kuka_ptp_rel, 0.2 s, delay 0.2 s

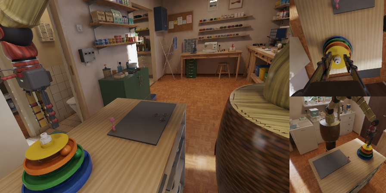R joints -22 37 23 67 0 52 109, 693 266 232, 0 0 -100, -100 -5 0, 42. Torso joints 412. Base. Camera 174 428 458, 53 -76 -37, -84 -54 -10

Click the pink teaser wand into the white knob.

PTP_REL {A1 2.78, A2 -0.73, A3 1.04, A4 1.47, A5 -0.71, A6 -1.63, A7 -9.70}
